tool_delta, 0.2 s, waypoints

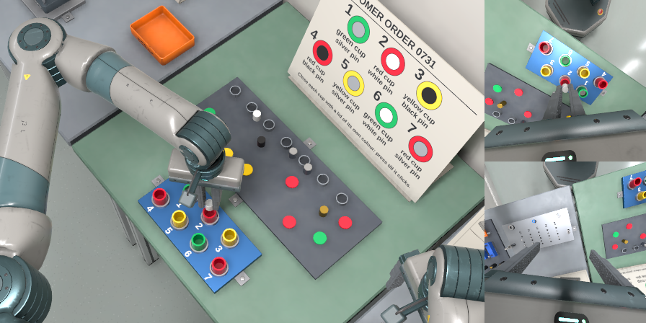R 280 1051 241, 0 100 0, -30 0 96, 128. L -54 1190 512, 0 100 0, -99 0 17, 17. Camera 1267, 1 89 45, 100 -1 0

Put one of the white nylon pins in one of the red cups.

R500500500500500500500 L505500503500501500493
